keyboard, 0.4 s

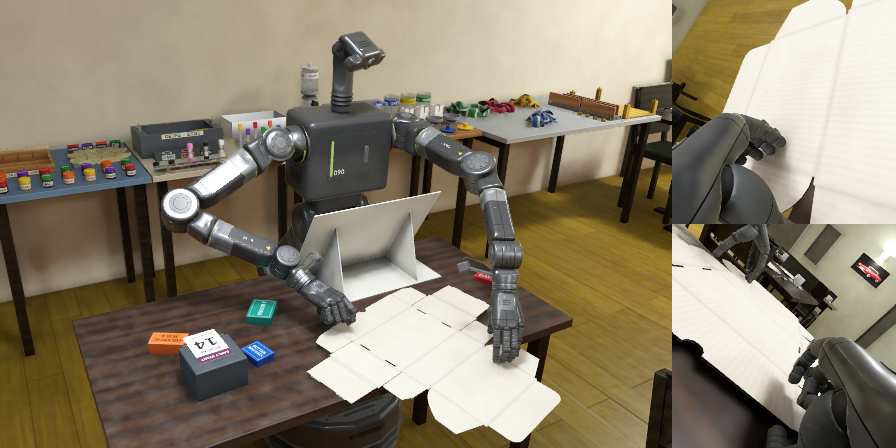R 34 870 1332, 32 91 -24, 74 -40 -54, 27, tips 16 17 106, 16 76 107, 6 44 75, -10 40 67, -21 39 60. L 415 866 1269, 1 99 14, 3 -14 99, 88, tips 15 5 124, 21 -98 125, 4 -98 125, -12 -99 122, -27 -95 107. Base. Camera 885, 1 40 92, 100 -3 0

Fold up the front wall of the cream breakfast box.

R> a1 r1 w1 L> f1 middle 1 -1 0
